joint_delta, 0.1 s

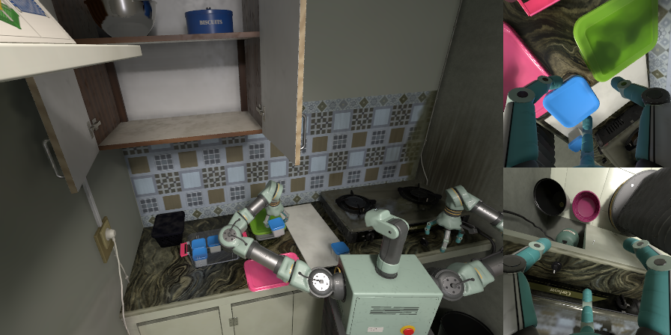R joints 138 76 -108 120 -120 141 81, 325 -400 1014, 0 0 -100, 0 100 0, 118, tips 0 -67 147, 58 34 146, -58 34 146. L joints 127 69 -96 114 -118 115 25, 447 360 1052, 37 -4 -93, 89 30 34, 82, tips 0 49 147, 44 -24 147, -43 -24 146. Torso joints 244. Base. Camera -636 398 1864, 90 6 -43, 4 -100 -4

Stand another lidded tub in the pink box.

R500500500500500500500499t500500500i500500500m500500500 L525586482437484528347485t500500500i496501500m505500499 B500500500
